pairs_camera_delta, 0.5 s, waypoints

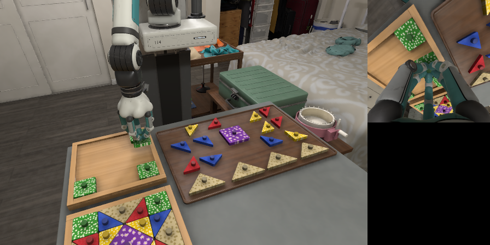R -140 38 730, 5 82 57, 40 51 -76, 10, tips 0 -13 146, 12 -4 147, 8 11 147, -8 11 146, -12 -4 147. Base. Camera 537, -4 -82 -58

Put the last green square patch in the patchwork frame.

position x=-153 y=+3 z=+13 rotation rx=+0.0 ry=-0.9 rz=+0.0 grip=-10 thumb thumb_x=+0 thumb_y=+5 thumb_z=-3 index index_x=-8 index_y=+2 index_z=-4 middle middle_x=-5 middle_y=-7 middle_z=-5 ring ring_x=+5 ring_y=-6 ring_z=-4 little little_x=+8 little_y=+3 little_z=-5
